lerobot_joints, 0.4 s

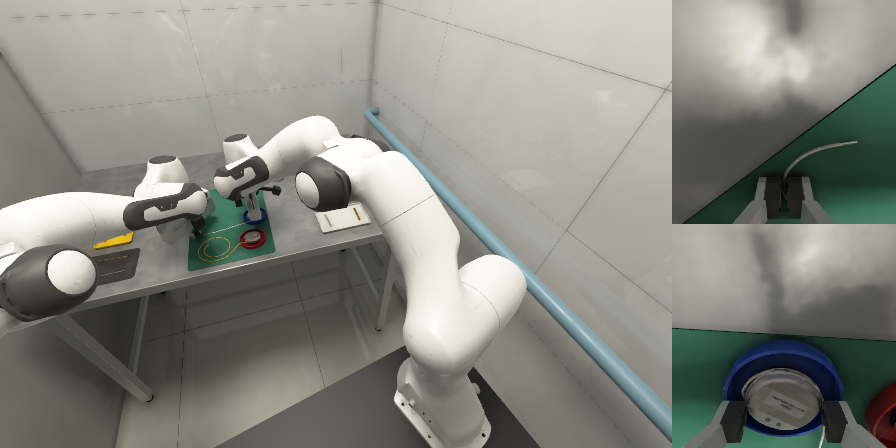R joints 13 54 6 72 -6 55 -65, 780 -146 30, 0 0 -100, -100 9 0, 52. L joints 11 65 22 57 -22 62 -111, 780 59 12, 0 0 -100, 61 -79 0, 4. Camera -90 -37 719, 66 -33 -67, -45 -89 0
{"right_j1.pos": 12.7, "right_j2.pos": 53.6, "right_j3.pos": 5.7, "right_j4.pos": 72.0, "right_j5.pos": -5.7, "right_j6.pos": 54.9, "right_j7.pos": -65.3, "right_grip.pos": 65, "left_j1.pos": 10.6, "left_j2.pos": 65.2, "left_j3.pos": 21.8, "left_j4.pos": 56.7, "left_j5.pos": -22.5, "left_j6.pos": 61.7, "left_j7.pos": -111.0, "left_grip.pos": 5}

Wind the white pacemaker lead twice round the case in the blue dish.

{"right_j1.pos": 12.5, "right_j2.pos": 54.0, "right_j3.pos": 5.8, "right_j4.pos": 71.9, "right_j5.pos": -5.7, "right_j6.pos": 54.5, "right_j7.pos": -65.6, "right_grip.pos": 53, "left_j1.pos": 10.6, "left_j2.pos": 65.4, "left_j3.pos": 21.8, "left_j4.pos": 56.5, "left_j5.pos": -22.5, "left_j6.pos": 61.7, "left_j7.pos": -111.0, "left_grip.pos": 9}
